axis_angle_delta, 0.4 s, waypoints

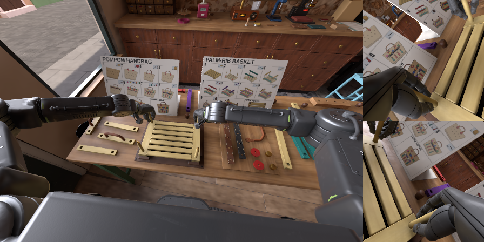R 497 -39 63, 0 -1 -100, 88 47 -1, 5, tips 13 29 105, 18 49 106, 3 45 105, -10 42 102, -23 43 91. L 497 208 63, 0 0 -100, -87 49 0, 6, tips 13 -29 105, 18 -50 105, 3 -45 105, -10 -42 103, -23 -43 92. Base. Camera 127 8 568, 59 6 -80, 10 -99 0

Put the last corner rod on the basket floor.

right position: 0.0 0.0 0.2; gripper: 0.0; thumb: 0.0 0.3 -0.1; index: -0.1 -0.3 -0.1; middle: 0.0 0.0 0.0; ring: 0.0 0.1 0.0; little: 0.0 0.0 0.0
left position: 0.0 0.0 0.0; gripper: 0.2; thumb: 0.0 -0.2 0.0; index: 0.0 0.1 0.0; middle: 0.0 0.0 0.0; ring: 0.0 -0.1 0.0; little: 0.0 0.0 0.0
base: 0.0 0.0 0.0
